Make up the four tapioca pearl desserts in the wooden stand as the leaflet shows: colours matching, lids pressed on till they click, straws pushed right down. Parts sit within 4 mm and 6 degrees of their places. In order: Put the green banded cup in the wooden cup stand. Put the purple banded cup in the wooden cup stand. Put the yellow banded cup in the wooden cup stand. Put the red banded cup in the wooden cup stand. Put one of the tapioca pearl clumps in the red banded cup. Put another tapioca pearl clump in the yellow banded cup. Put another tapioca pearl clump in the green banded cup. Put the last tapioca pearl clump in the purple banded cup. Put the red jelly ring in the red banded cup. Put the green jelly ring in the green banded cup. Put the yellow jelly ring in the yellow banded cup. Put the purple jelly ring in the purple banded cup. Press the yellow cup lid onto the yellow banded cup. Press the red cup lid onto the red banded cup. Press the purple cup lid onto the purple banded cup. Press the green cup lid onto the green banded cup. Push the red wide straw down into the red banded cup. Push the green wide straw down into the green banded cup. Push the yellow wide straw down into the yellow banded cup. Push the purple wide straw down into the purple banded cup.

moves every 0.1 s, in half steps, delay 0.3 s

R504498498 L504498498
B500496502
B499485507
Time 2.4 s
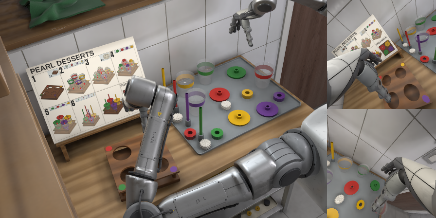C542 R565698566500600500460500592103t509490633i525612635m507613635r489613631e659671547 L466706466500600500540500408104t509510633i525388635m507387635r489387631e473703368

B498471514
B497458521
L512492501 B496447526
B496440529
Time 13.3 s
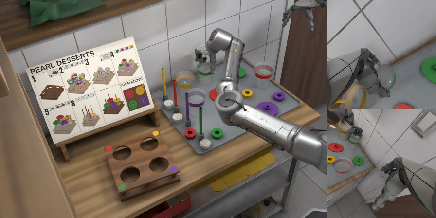C542 R636715607500600500420500560103t509490633i525612635m506613635r489613631e733697572 L532752595500600500555500417054t510499634i516404635m507453577r489457569e546720486

L501410488500502500500t500488501m500500497r500500497
L498392479t500488501m500500497r500499497
L498394469t500488501m500500497r500499497
L494406454t500488501m500500497r500499497
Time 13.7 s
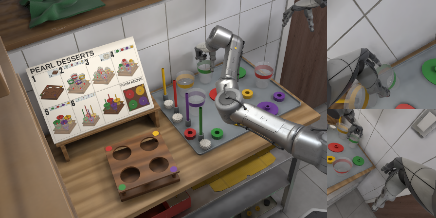C542 R636715607500600500420500560103t509490633i525612635m506613635r489613631e733697571 L532744595500600500555500417054t510499634i517405635m507453574r489457566e545715486

L495418442t500488501m500500497r500499498e469462472
L493434425t500488501m500499498
L490444413t500488501m500499498r500498499
L484456407500498497500t500488500m500499499
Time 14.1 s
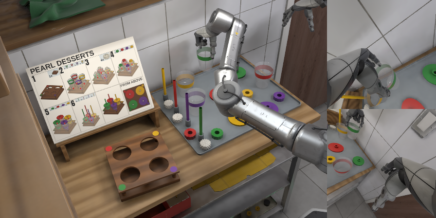C542 R636715607500600500420500560103t509490633i525612635m506613635r489613631e733697572 L531724588499600500555501416054t510499634i517405635m507453570r489455562e540706482

L479462403498496499500t500488500m500499499
L473466401498492499500t499488501
L467468399497490498500t499489501
L462470400497488498500t499488501
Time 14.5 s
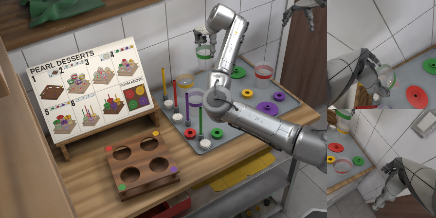C542 R636715607500600500420500560103t509490633i525612635m506613635r489613631e733697571 L528712568499600501556502417054t511499634i517405635m507452568r489453560e529705469

L457474399497486498500t499488501
L455476400498484499500t499488501e467472416
L450480399498482499500t499488501e469466408
L447480399498480499500t499488501e476464408
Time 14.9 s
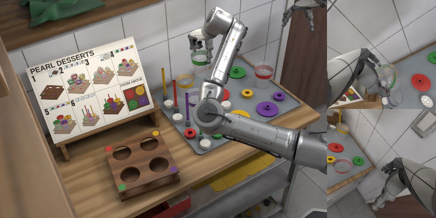C542 R635715607500600500420500560103t509490633i525612635m506613635r489613631e733697572 L522706550499600501562501421055t510499634i516405635m507451568r489453560e521705454

L446484401498480499500t499488500e481464407
L444486404498480499500t499488500e487476413
L443484406498480499500t499488501e492480422
L441490407498478499500t499488501
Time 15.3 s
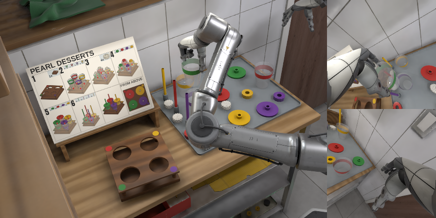C542 R635715607500600500420500560103t509490633i525612635m506613635r489613631e733698572 L511702529499600501572501430055t510499634i516405635m507451568r489453560e515697433

L440488406498476499500t499488501i501512500
L439490408500476500500t499488501
L439492408500478500500t499488501
L437492409499476502500t498488501
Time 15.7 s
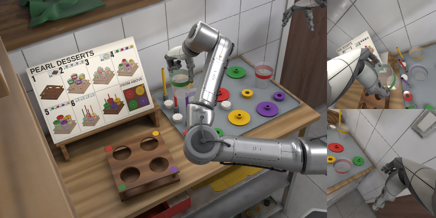C542 R635715607500600500420500560103t509490633i525612635m506613635r489613631e733697572 L498700510500600501582500442055t510499634i517405635m507451568r489453560e514694415

L436492411497476500500t499488500
L435494413498476499500t499488500
L434496411500474500500t499488500
L434496411499474502500t499488501
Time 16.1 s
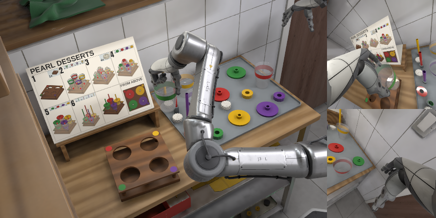C542 R635715607500600500420500560103t509490633i525612635m506613635r489613631e733697572 L482698489500600500591500459055t510499634i517405635m507451568r489453560e515691400

L434496414499474502500t499488501
L436498418499474502500t499488501e513488465
L440502423499476502500t499488501e512488469
L449510435499480502500t499488501
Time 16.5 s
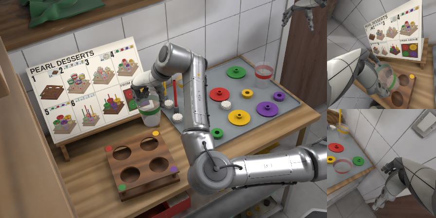C542 R635715606500600500420500560103t509490633i525612635m506613635r489613631e733697572 L469698473501600500597499474055t511499634i517405635m507451568r489453560e518689389

L459524448499482502500t499488501
L470544460499486502500t499488501
L475562467499486502500t499488501
L480582473500488500500t499488500
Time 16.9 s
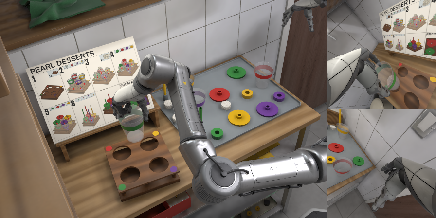C542 R635715606500600500420500560103t509490633i525612635m506613635r489613631e733697572 L456701457501600500600499492055t510499634i517405635m507451568r489453560e521686383

L487596478502488501500t499488500
L493602485502490501500t499488501
L497602490500492500500t499488501
L501578496500494500500t499488501
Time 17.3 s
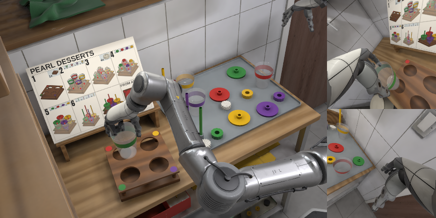C542 R635715607500600500420500560103t509490633i525612635m506613635r489613631e733697572 L451715451501600500600499500055t511499634i517405635m507451568r489453560e523687377

L501546498t499488501
L503520500t499488501
L504508498t499488501
Lt499488500
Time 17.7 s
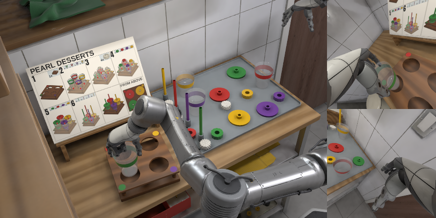C542 R635715607500600500420500560103t509490633i525612635m506613635r489613631e733697572 L450734450501600500600499506055t510499634i517405635m507451568r489453560e524690375

L503498500t499488500
Lt499488501
Lt499488501
Lt499488501
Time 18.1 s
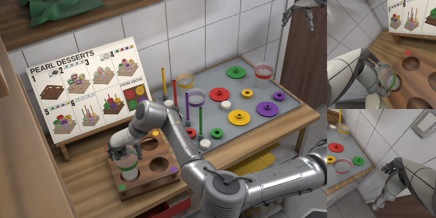C542 R635715606500600500420500560103t509490633i525612635m506613635r489613631e733697572 L450736450500600500600500506055t511499634i517405635m507451568r489453560e524690374

Lt499488501
Lt499488501
Lt499488501
Lt499488500
L506496502t499488500
Lt499488501
Lt499488501
Lt499488501
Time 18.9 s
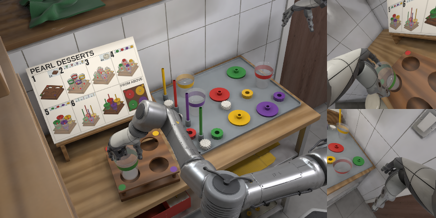C542 R635715607500600500420500560103t509490633i525612635m506613635r489613631e733697572 L450736450500600500600500506055t511499634i517405635m507451568r489453560e524690374

Lt499488501
L504504498499500502500t499488501
L502522497498500503500t499488501
L501540498499500504500t499488501
L501550498t499488500
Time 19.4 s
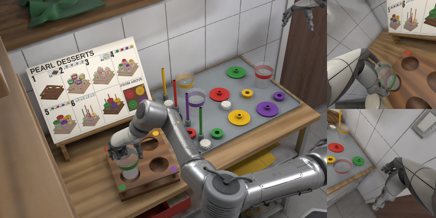C542 R635715607500600500420500560103t509490633i525612635m506613635r489613631e733697572 L450736450500600500600500506055t510499634i517405635m507451568r489453560e524690374

L501548498t499488500
L504536498t499488501
L504518501t499488501
L503506500t499488501
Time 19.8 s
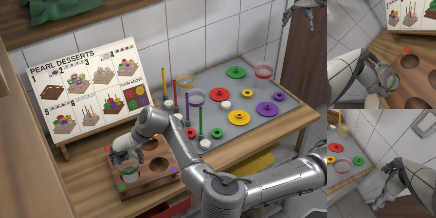C542 R635715607500600500420500560103t509490633i525612635m506613635r489613631e733697572 L450745450498600500600502506055t511499634i517405635m507451568r489453560e523693374

Lt499488501
Lt499488501
Lt499488501
Lt499492500i500508500
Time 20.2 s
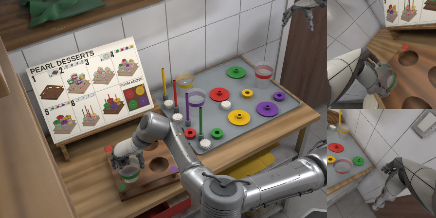C542 R635715606500600500420500560103t509490633i525612635m506613635r489613631e733697572 L450749450498600500600502506055t510499634i517405635m507451568r489453560e523694374

Lt500498500i500502500
Lt500501500i500499500
hold
Lt500501500i500499500
Li500499500
Lt499504500i500496500
Lt499507500i500492500m500501505r500502504
Lt499505500i499492500m500502508r500501506
Lm500502508r500501506
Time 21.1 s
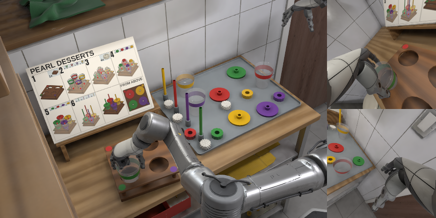C542 R635715607500600500420500560103t509490633i525612635m506613635r489613631e733697572 L450749450498600500600502506062t510504634i517400635m507451568r489453561e523694374

Lt500499500m500500506r500501506
Lm500500504
Lm500500503r500501503
Lm500500502
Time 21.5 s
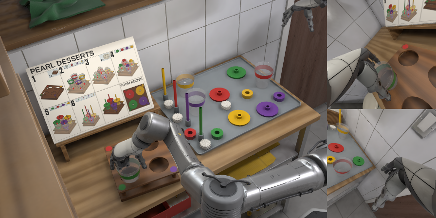C542 R635715607500600500420500560103t509490633i525612635m506613635r489613631e733697572 L450749450498600500600502506068t509507634i516394635m507453577r489455568e523694374

Lt500499500
L504492498t500502500i500497500
L504478498t500501500
L503462500
L505450504
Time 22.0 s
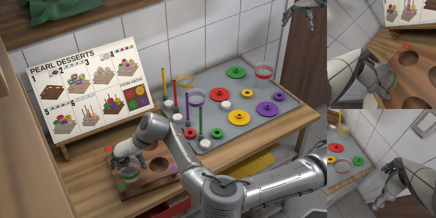C542 R635715607500600500420500560103t509490633i525612635m506613635r489613631e733697572 L450749450498600500600502506068t509507634i516392635m507453580r489456571e523694374

L508446509500502500500
L515452521500506500500
L526462539498510499500
L543468564498514499500
